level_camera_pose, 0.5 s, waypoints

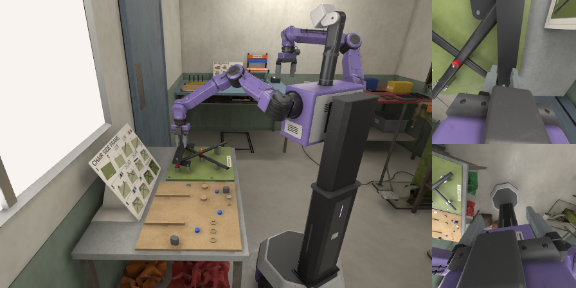R 388 238 1456, 0 100 0, 88 0 47, 94. L -187 590 1289, -1 100 0, -98 -1 17, 31. Base. Camera 702, 0 41 91, 100 -1 0
R597560614500600500588500547094 L453648572499600500402499517031 B500500500

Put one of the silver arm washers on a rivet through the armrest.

L462646535500600500430500571031
